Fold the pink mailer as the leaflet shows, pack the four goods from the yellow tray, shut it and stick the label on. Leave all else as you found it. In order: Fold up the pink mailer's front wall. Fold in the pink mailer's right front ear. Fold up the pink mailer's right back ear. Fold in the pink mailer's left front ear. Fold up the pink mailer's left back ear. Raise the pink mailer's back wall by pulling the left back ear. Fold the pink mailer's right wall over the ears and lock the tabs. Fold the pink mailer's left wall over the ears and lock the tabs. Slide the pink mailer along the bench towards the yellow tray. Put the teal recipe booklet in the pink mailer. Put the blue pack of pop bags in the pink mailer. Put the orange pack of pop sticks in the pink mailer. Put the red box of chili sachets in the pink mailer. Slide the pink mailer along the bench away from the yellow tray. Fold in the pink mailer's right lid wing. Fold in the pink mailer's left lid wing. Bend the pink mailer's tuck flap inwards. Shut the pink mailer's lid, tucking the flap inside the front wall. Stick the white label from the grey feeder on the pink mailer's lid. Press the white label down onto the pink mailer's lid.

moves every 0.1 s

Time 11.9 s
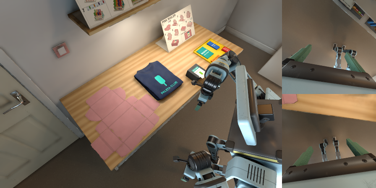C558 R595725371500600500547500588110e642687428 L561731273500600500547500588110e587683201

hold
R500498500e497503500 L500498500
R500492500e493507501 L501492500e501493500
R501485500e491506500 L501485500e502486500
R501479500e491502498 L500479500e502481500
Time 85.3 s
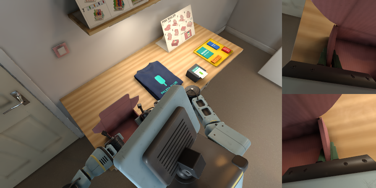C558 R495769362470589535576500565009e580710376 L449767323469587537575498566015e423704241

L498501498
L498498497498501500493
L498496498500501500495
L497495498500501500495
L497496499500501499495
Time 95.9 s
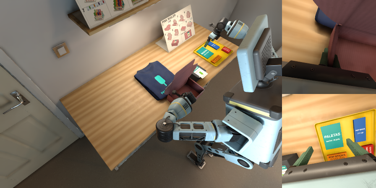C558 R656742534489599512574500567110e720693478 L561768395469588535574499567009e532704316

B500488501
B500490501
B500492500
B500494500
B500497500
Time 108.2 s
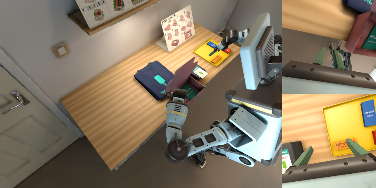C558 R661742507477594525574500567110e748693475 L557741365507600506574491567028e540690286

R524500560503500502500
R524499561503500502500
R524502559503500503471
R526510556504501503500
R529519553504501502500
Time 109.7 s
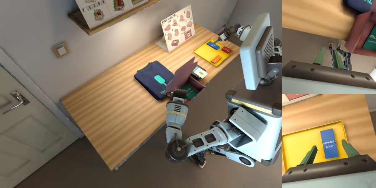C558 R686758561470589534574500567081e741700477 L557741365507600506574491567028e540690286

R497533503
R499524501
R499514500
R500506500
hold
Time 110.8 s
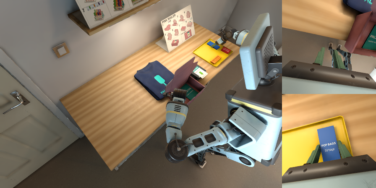C558 R685771562470589534575500567054e738705478 L557741365507600506574491567028e540690286

hold
hold
hold
R498474498
R495448493e513477499
R487441479
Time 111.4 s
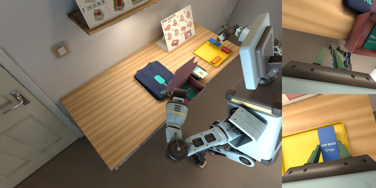C558 R683757560470589534575500567053e740700478 L557741365507600506574491567028e540690286

R477454464
R471465455
R471473450
R473484445
R476494441
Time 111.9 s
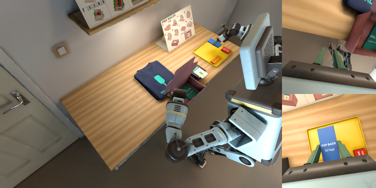C558 R668742534470589534575500566053e749694474 L557741365507600506574491567028e540690286

R478500438
R478501438e504498498
R478501438e498497501
R478501437e491498504
R478502437
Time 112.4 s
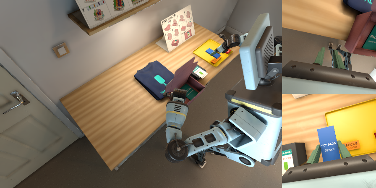C558 R657742500470589534575500566053e751693474 L557742365507600506574491567028e540690286

R478501438
R478502438
R478501438
R478501438e456501514
R477501439
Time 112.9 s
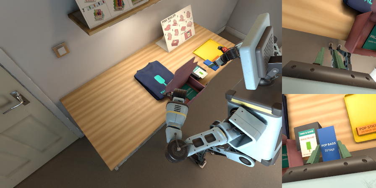C558 R645743467469589534575500567053e734695480 L557741365507600506574491567028e540690286

R472500442
R465501446
R457502452e418504496
R452502457e422502489
R449501459e425502481
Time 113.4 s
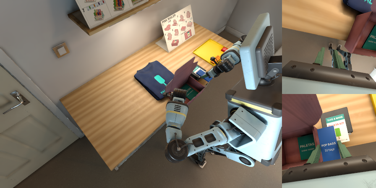C558 R623744440470589534575500566053e694697481 L557741365507600506574491567028e540690286

R449501459e431501476
R449501459
R449500459
R449501459499499500500
R449501459e452499459
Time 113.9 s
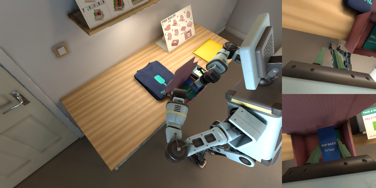C558 R598744421470589534575499567053e660699464 L557741365507600506574491567028e540690286

R449501460e456497456
R452500462e462498456
R470501476e478500472
R489500492
hold
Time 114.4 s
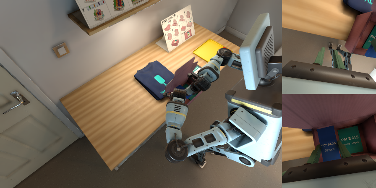C558 R579745406470589534574500567053e644698447 L557741365507600506574491567028e540690286

hold
hold
hold
R500521504
R501543507
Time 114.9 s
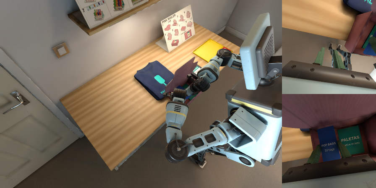C558 R579748406470589533574500567053e644700447 L557741365507600506574491567028e540690286

R501554505e505526501
R500550501
R500536499
R500521500500500500511
R500508500
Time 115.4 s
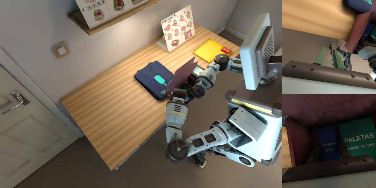C558 R579770408470589534574500567060e646711446 L557741365507600506574491567028e540690286

hold
hold
R500500500
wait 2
R500471500
R502443501e498468508
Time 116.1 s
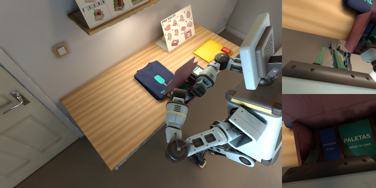C558 R579762408470589533574500567064e646710447 L557742365507600506574491567028e540690286

R509435506500497500500
R519445513500493499500
R535466526500488497500
R549487536500483496500e548491548
R555498540500481496500e560495550
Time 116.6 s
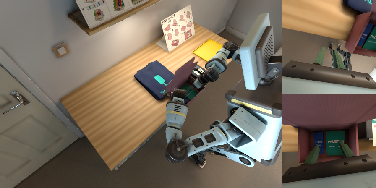C558 R593743417467590528562498579064e658697463 L557742365507600506574491567028e540690286

R557500540500481496500e567496545
R557500539500480496500e575497539
R556499540501480496500e580497531
R557500540500480496500e586496522
R556501541500480496500e591496513
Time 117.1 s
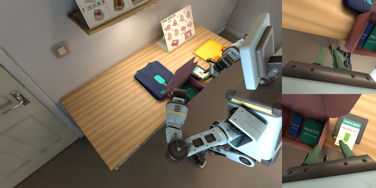C558 R624742438465593515529495596064e700695482 L557742365507600506574491567028e540690286

R551499545500481496500
R547499550500481495500
R542500554500480495500
R539501556500480496500
R538501557500480496500
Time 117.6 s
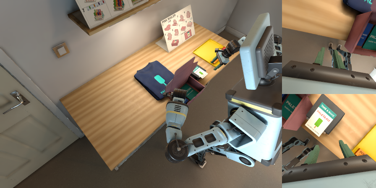C558 R649742465469595502492495600064e741693478 L557741365507600506574491567028e540690286

R538500558501480496500
R538500557501480496500e525495488
R537502556500480496504
R537509556500479496500
R536519555501479496500
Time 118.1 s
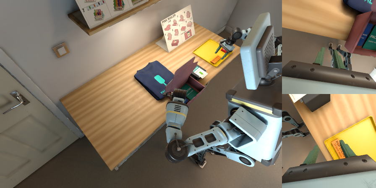C558 R671745499477597490452498588068e753693472 L557742365507600506574491567028e540690286

R535527553501479496500
R532530547501481496500
R520521529501488497500
hold
hold
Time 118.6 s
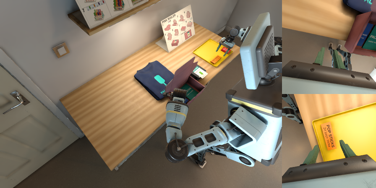C558 R682754515484598486435500576068e750696474 L557741365507600506574491567028e540690286

R499500499
hold
hold
R499500500
hold
R499500501
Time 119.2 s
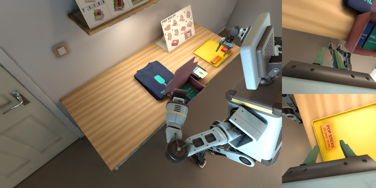C558 R682754515484598487435500576068e750696474 L557741365507600506574491567028e540690286

hold
R500500500
hold
R496507497500499500500
R490519492500497500500e493502504
R488530491
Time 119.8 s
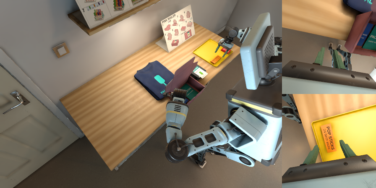C558 R680758513485598486433500574068e749696474 L557742365507600506574491567028e540690286

R492534495500499500500
R496530497
R499520499
R500509500
R500503500
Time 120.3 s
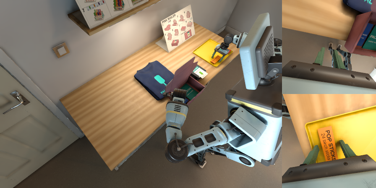C558 R678771512485598486432500574068e747700475 L557741365507600506574491567028e540690286

hold
R500500500500500500464
hold
hold
hold
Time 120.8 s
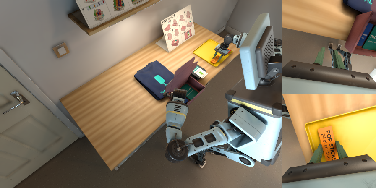C558 R678771512485598486432500574042e746700475 L557741365507600506574491567028e540690286

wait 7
R501499500
hold
hold
hold
R498472497500510500500
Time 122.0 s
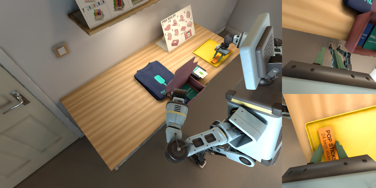C558 R678771512485598486432500574040e747700475 L557741365507600506574491567028e540690286

R494446492500520500500
R485443477500524500500
R475455462499524500500e505487498
R469466453499523500500e499489501
R466475449499523500500e490493505
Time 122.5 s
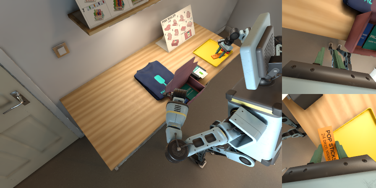C558 R670747500481598493464499593040e751693473 L557741365507600506574491567028e540690286

R465487445499524500500e483497508
R464496444500524500500e475499511
R464501443499523500500e466500513
R463502443499523500500e458500515
R462502444499523501500e447500514
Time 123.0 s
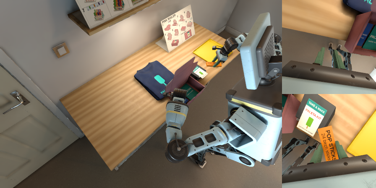C558 R649743467480598503511499599040e735692480 L557741365507600506574491567028e540690286

R460502446499523501500e436501511
R455501451499524500500e425500506
R450502455499524500500e418500498
R447502459500523500500e420500491
R446502460500523500500e420500481
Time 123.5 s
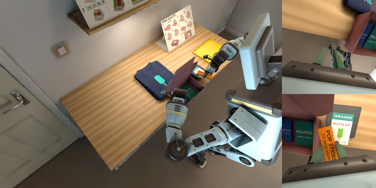C558 R623744442483598511552499586040e695692481 L557742365507600506574491567028e540690286

R446502460500523501500e425501474
R450501462500521501500e435501470
R469501476500513501500
hold
R500500501499501501500
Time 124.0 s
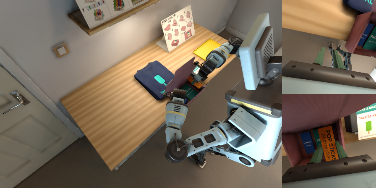C558 R603745427486598516574499567040e668692470 L557742365507600506574491567028e540690286

hold
R500503501
R498520502
R498539503
R498548502
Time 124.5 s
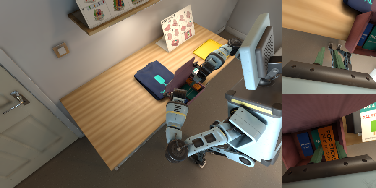C558 R603751428486598515574500567040e668698470 L557741365507600506574491567028e540690286

R499546501e500523497
R500534500e500515497
R500519499500500500511
R501508499
R500502500
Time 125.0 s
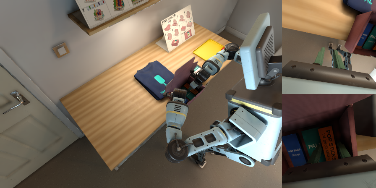C558 R603769428486598515574500567051e668705469 L557741365507600506574491567028e540690286

hold
R500500500
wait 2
R500471500
R502444501500499500500
R511438507501496500500e510464510
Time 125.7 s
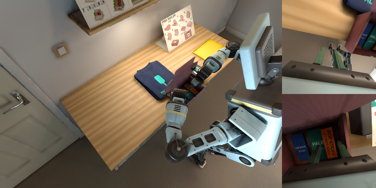C558 R603757428486598515574500567051e669700470 L557741365507600506574491567028e540690286

R524450514500493499500e523468515
R540469523500488498500
R553487531500483497500
R558497535500482497500
R558499537500481497500e575498516
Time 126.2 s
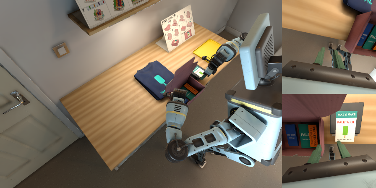C558 R622742439486598512559498581051e694691481 L557741365507600506574491567028e540690286

R554500541500481496500e577498509
R550500547500481496500e575499501
R546501551500481496500e571501495
R543501553501482497500e564502490
R542500554501482497500e556500486 Le500497500
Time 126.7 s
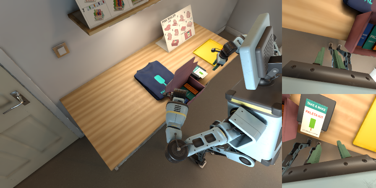C558 R651742466488599507524496597051e733691480 L557742365507600506574491567028e540691286

R542499553500481497500e548499484
R542500553500481497500e540499484
R543501553501481497500e532501485
R542500554501481497500e525500487
R542499554501481497500
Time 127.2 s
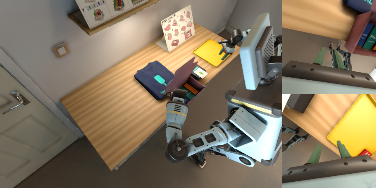C558 R674742494491600503489496599051e753691472 L557741365507600506574491567028e540690286

R542500553501481497500
R543501553501481496500
R542500553501481496500
R541502553501481497540
R539510553501481497540
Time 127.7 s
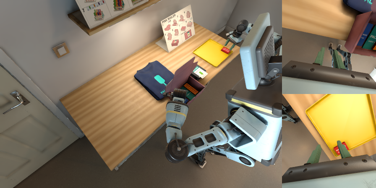C558 R698742523495600501455497589059e757692470 L557741365507600506574491567028e540690286

R537519552501481497540e483500511
R533526550501481497527e477502513
R529527546501483497500
R519520530501489497500
R507508512501495499500
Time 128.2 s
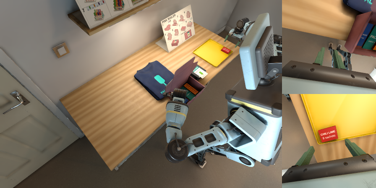C558 R715754546500600499431500572101e745694476 L557741365507600506574491567028e540690286

hold
hold
hold
hold
R499501500
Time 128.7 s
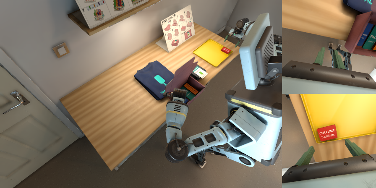C558 R715754547500600500430500571101e745694476 L557741365507600506574491567028e540690286

R498501501
hold
hold
hold
R492512493500500500488
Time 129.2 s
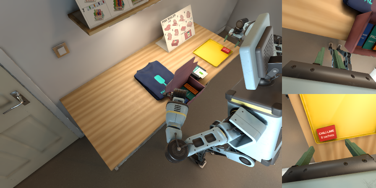C558 R714755547500600500430500571100e744694476 L557741365507600506574491567028e540690286

R484525488
R486533490
R492534495500501500500
R497526498
R499515499
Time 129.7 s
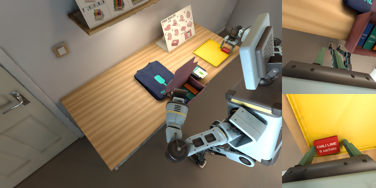C558 R709769543500600500430500572089e744699476 L557742365507600506574491567028e540690286

hold
R499501500
hold
R500500500500500500476
hold
hold
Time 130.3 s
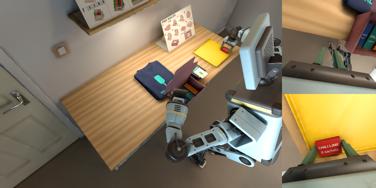C558 R709771543500600500430500572074e744700476 L557741365507600506574491567028e540690286

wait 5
R501500500
hold
hold
hold
R498472497
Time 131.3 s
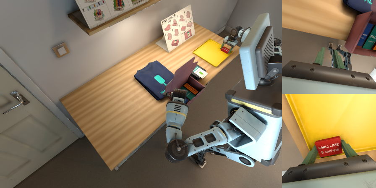C558 R709770543500600500430500572074e744700476 L557742365507600506574491567028e540690286

R494446492
R486441478
R476454463e518483492
R469465454
R465474449
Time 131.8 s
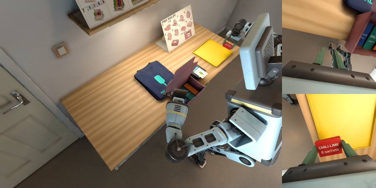C558 R698745526500600501430499572074e752691473 L557742365507600506574491567028e540690286

R462486446499501500500
R461496445
R460500445
R459501444
R459501444e482498509
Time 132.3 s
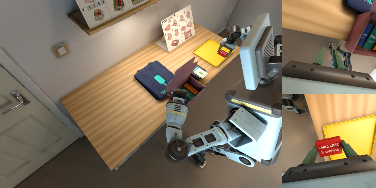C558 R676742497500600501431499572074e751692474 L557741365507600506574491567028e540690286

R460502444e476497511
R460501445499501500500e468498513
R460502444e463500513
R460500444e457501513
R459501445e451501512
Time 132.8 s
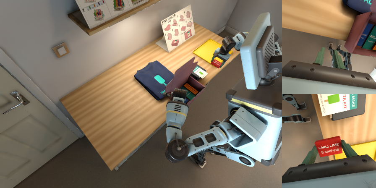C558 R655743468500600500432500573074e733691480 L557742365507600506574491567028e540689286

R459503445e443501509
R457499447e440497505
R454501450499501500500
R451502454
R448501457
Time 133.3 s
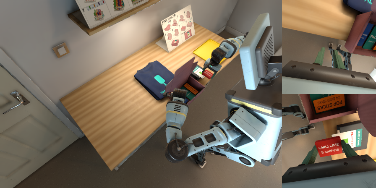C558 R630744441501600500432500574074e699691482 L557742365507600506574491567028e540690286

R447502458e433499481
R447501458e437498476
R448501458e439499470
R448502458e442500465
R451502461500501501500e450500464
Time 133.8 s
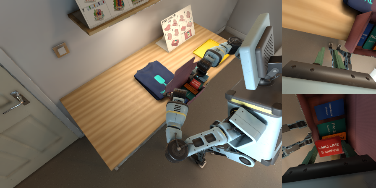C558 R601744418501600500433501574074e664691468 L557742365507600506574491567028e540690286

R469500476
hold
R500500502
hold
hold
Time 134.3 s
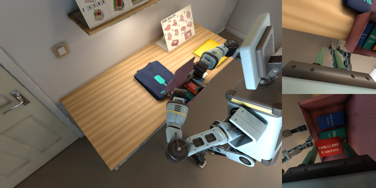C558 R596745415500600500433500574074e657691462 L557741365507600506574491567028e540690286

hold
R498520503
R496541505
R497550503
R499546501
